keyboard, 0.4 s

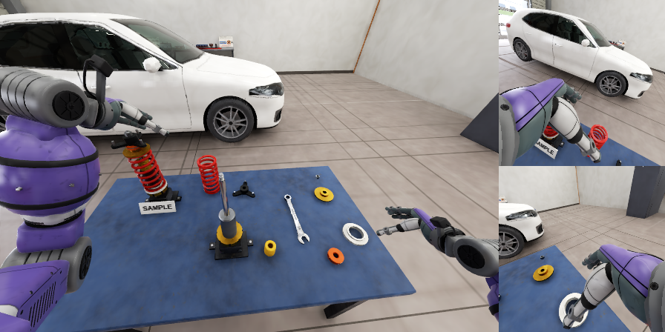R 447 488 299, -44 78 44, 71 1 71, 96, tips 15 -12 123, 21 106 124, 4 106 125, -13 107 122. L -257 208 418, 50 71 49, 70 0 -71, 96, tips 15 12 123, 21 -106 124, 4 -106 125, -13 -107 122. Base. Camera 1338, 0 65 76, 100 0 0

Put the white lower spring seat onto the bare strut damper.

R> f43 L> f43
